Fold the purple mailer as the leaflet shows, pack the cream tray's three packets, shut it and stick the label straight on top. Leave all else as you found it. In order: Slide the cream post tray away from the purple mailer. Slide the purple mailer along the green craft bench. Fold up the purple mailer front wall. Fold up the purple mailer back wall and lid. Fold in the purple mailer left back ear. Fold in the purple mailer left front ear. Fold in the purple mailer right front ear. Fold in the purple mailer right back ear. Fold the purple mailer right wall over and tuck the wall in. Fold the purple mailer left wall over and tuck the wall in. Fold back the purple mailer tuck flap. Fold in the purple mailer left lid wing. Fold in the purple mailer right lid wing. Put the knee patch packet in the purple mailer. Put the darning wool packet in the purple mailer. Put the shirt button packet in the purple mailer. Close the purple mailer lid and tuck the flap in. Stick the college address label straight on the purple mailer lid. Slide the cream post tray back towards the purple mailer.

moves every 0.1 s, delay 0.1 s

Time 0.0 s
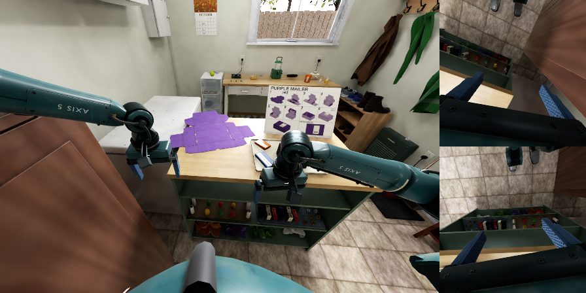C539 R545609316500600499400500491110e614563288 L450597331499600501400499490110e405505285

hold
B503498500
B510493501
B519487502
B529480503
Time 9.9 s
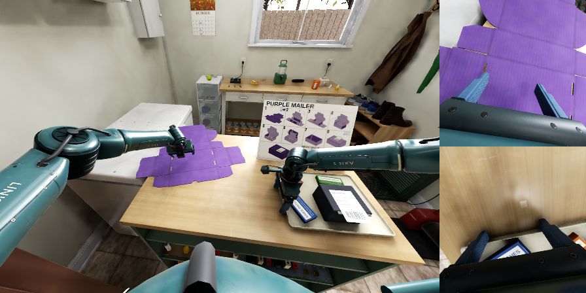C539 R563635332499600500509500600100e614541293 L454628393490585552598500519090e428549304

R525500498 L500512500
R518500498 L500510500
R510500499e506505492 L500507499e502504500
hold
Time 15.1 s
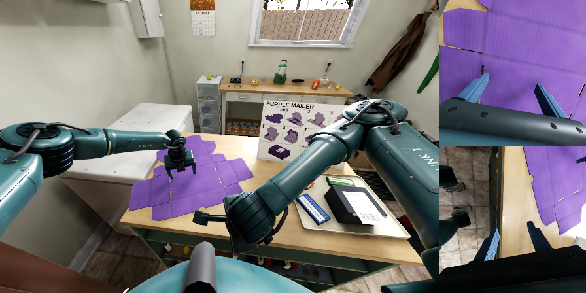C539 R510611297494594534482466592056e577538315 L458631365494599516596501529090e419544302

L487503543509494503500
L490506533507496502500
L495510519
L498512507
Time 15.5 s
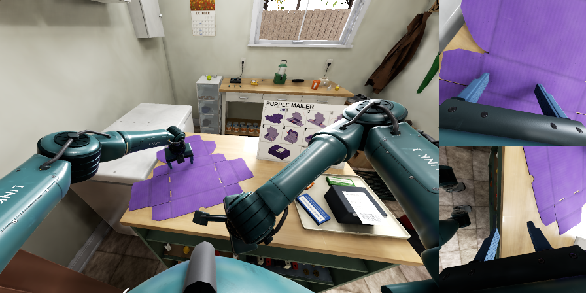C539 R510611297494594534482466592056e577538315 L453633381490596526593500536090e428550304

L500509501501500500500
hold
hold
hold
L500508500
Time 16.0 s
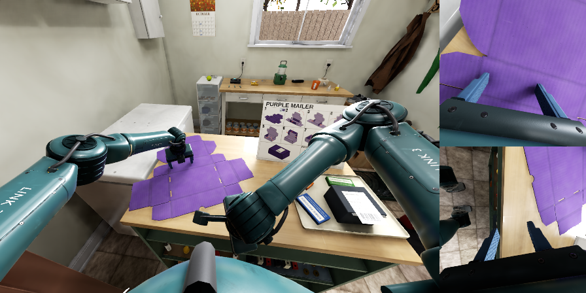C539 R510611297493594534482466592056e576538315 L453634382489596527593501536090e430552305

L503507495499501499500
L505508489497503499500
L508508483496504499500
L509508480495504498500
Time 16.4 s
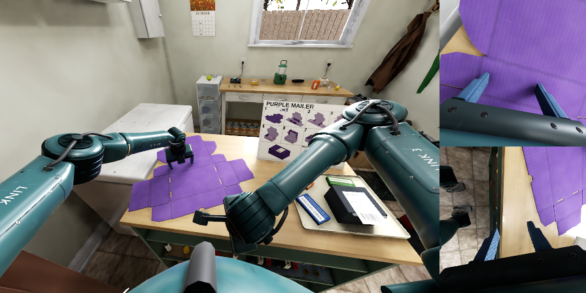C539 R510611297494594534482466592056e577538315 L454633380490596526594501535090e429551304

L509508480495504499500
L509508481495504499500
L509508480494504499500e497496499
L508507480494504499500
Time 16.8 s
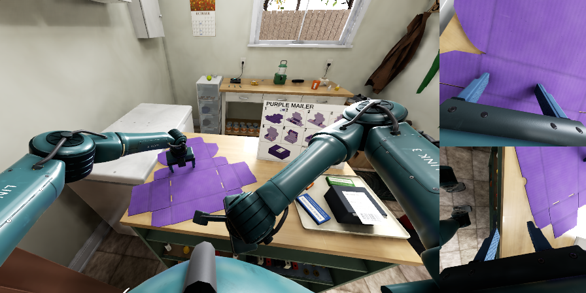C539 R510611297494594534482466592056e577538315 L457634374492597522595501530090e425549304

L508507480494504499500
L508507480495504500500
L508507480495504500500
L508507480494504500500
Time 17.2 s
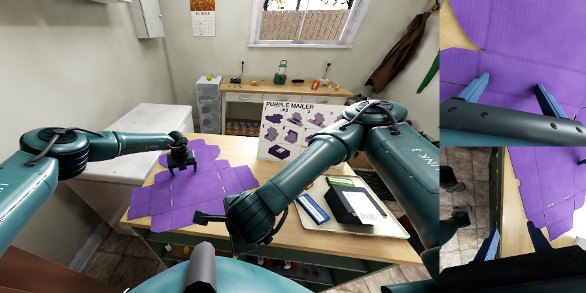C539 R510612297494594534482466592056e577538315 L459634367494598517597501526089e424547304

L507507481494504500500
L507507480494504500500
L507507480494505500500
L508507480494505500500
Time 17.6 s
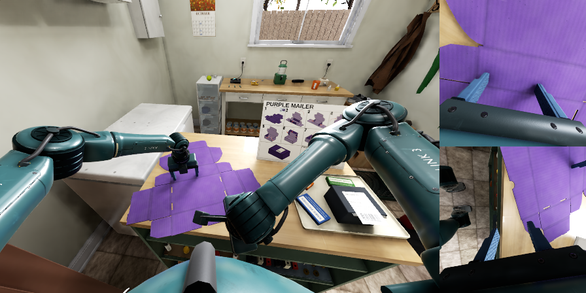C539 R510612297494594534482466592056e577538315 L462634361497599512598501522090e422546303

L507507480494504500500
L507506480495504500500
L507506480495504500500
L507506480495504500500
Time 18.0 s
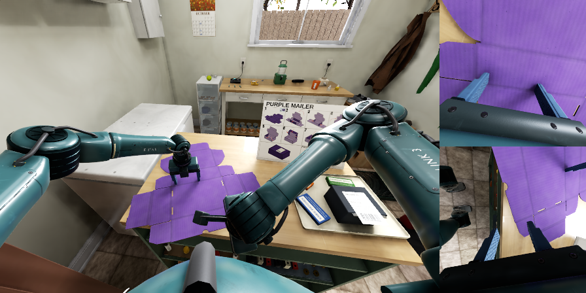C539 R510612297494594534482466592056e577538315 L465635355498600506599501517090e420546303

L507506480495505500500
L507506480494505500500
L507506481494504500500
L507506481495504500500
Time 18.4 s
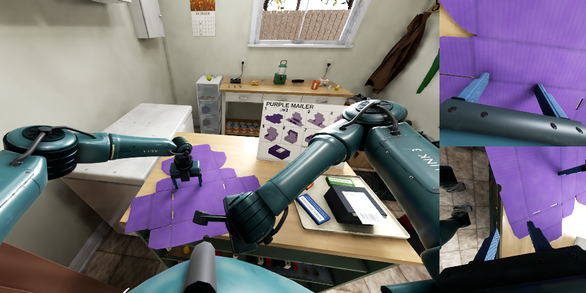C539 R510612297494594534482466592056e577538315 L468635349499600500599501511089e420546302

L507506480495504500500
L507506479495504500500
L507506480495504500500
L507506480494504499500
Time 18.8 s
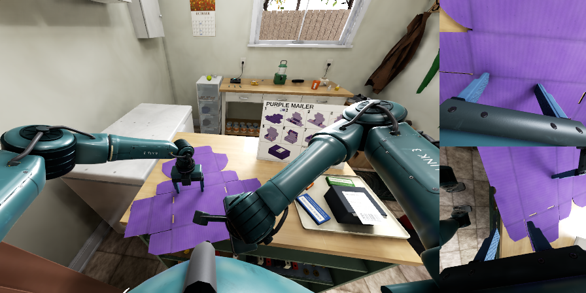C539 R510612297494594534482466592056e577538315 L470635342499600496600501507090e419545302

L507506480494504499500
L507506479494504499500
L507506479494503499500
L507506480494503499500
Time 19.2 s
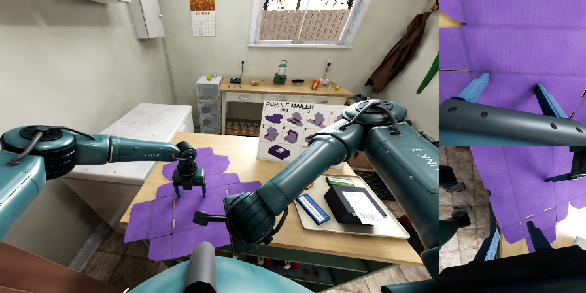C539 R510612297494594534482466592056e577538315 L472635336499600491600501501090e419545302

L505507486
hold
L501507494
hold
R501503499501500500500
R503518494504499501500
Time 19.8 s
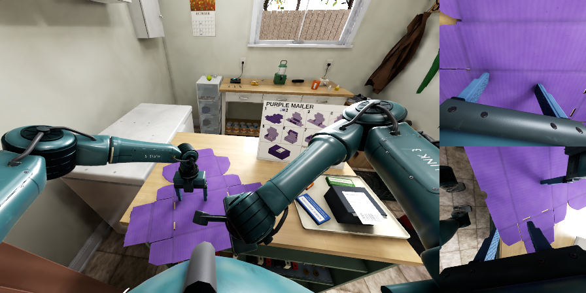C539 R510612297494594534482466592056e577538315 L474635333499599488600501499090e419545302

R504535489507498501500e486526503 Le499505500
R505543488508497502500
R504542491508497502500
R501538499507498502500
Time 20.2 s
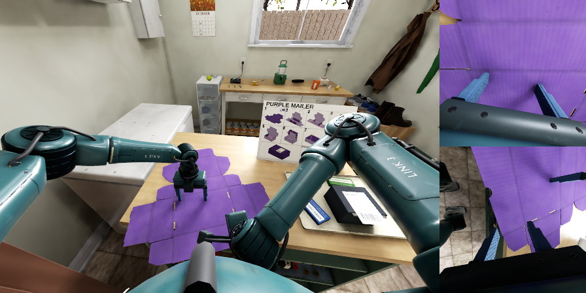C539 R512623294491591541480458589056e572548315 L474635333499599488600501499090e419546302

R499532506506499501500
R499520506504500501500
hold
R499501501
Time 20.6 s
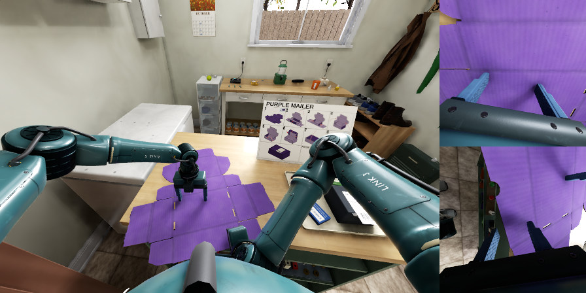C539 R512637294489587549480450584056e569559314 L474635333499599488600501499090e419546302

hold
R500500502
R499499506 L501508495
R498498511499500499500e500490502
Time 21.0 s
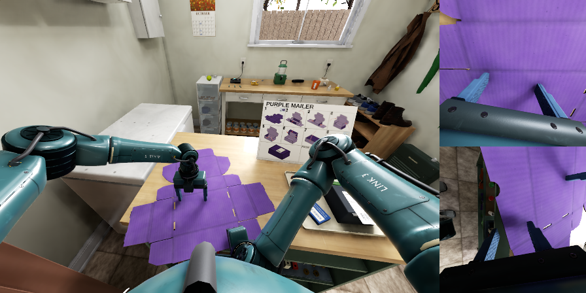C539 R512637294488586549480450584056e569559314 L474635333499599488600501499090e419546302

R498489511496500499500e504480503 L501509495
R498479509492500498500
R498475509489500498500
R497476513489500497500
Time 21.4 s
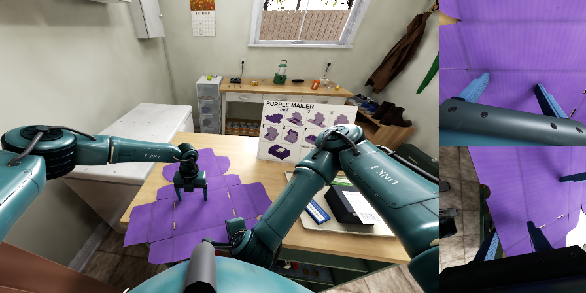C539 R511632298490589544479455587056e571551315 L474634333499599488600501499090e419545303

R496479518488500498500
R494481523487500500500
R492484527487500502500
R491489529489499504500
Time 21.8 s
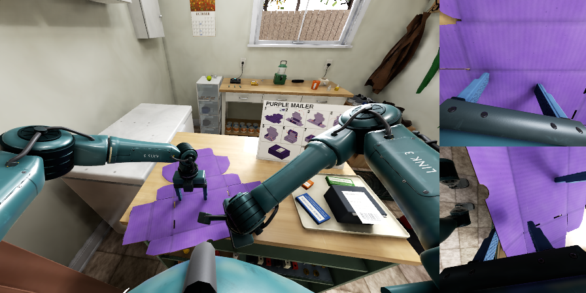C539 R511623303494597525477474594057e578539315 L474634334500599488600500500090e419546303

R492494530493499506500
R493498531496499507500
R494503530498499507500
R494509530499499507500
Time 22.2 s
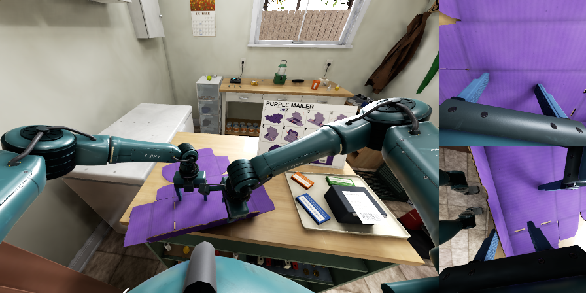C539 R507620313487598512477485596056e584537313 L474634333499599488600501500090e419545303

R494515528500499507500e503511499
R495517525500499506500e501510500 Le501501500
R498513515
hold
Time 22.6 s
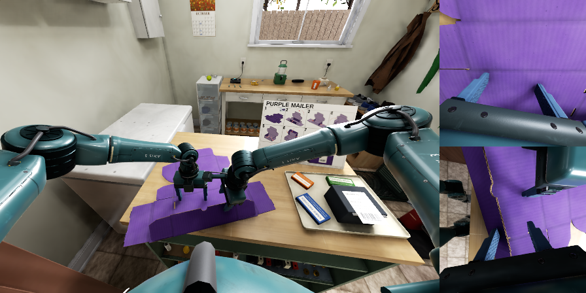C539 R505624324477597510477485596056e586541312 L474634333499599488600501500090e420545303

R500504504
hold
hold
hold
